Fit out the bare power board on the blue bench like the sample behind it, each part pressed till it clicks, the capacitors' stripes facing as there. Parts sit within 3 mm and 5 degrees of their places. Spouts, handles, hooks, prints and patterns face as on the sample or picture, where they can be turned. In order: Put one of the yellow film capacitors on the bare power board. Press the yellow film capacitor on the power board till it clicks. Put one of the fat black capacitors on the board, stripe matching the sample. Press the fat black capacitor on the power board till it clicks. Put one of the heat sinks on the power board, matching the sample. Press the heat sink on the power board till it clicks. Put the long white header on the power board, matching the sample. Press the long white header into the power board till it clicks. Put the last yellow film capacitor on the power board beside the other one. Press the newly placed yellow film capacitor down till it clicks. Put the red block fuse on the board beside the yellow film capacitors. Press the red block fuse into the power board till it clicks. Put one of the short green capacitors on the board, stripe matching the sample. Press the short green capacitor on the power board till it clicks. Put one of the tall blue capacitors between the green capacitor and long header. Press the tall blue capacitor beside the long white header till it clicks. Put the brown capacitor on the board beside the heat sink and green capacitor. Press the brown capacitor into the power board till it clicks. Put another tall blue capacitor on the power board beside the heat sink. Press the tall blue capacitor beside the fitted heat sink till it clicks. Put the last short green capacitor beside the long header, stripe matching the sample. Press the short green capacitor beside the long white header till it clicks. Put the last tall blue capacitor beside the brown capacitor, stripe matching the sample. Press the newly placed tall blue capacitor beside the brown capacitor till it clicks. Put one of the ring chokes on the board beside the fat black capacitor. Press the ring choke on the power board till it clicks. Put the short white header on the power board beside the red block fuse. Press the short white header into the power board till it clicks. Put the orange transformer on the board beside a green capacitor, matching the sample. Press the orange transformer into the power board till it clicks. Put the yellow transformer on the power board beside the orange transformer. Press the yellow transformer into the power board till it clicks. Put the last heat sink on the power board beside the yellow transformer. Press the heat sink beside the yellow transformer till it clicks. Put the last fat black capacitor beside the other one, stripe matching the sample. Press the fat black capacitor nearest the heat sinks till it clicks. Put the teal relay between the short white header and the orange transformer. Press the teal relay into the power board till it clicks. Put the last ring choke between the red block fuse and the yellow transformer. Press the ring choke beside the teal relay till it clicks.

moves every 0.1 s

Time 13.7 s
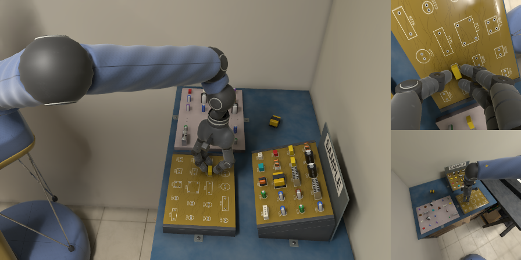C542 R514719456493600499414494550013t500481677i515518679m485516678e440589392

R497486500502499500500m500501500
R497486501503499500500
R498490500502500501500
hold
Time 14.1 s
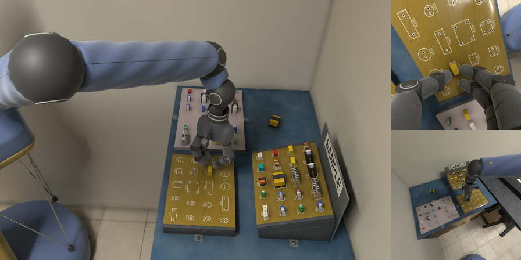C542 R513714456493600502413493549013t500481677i515517678m485517678e438588391

hold
hold
R491498501501501499500
R484499502502502499500
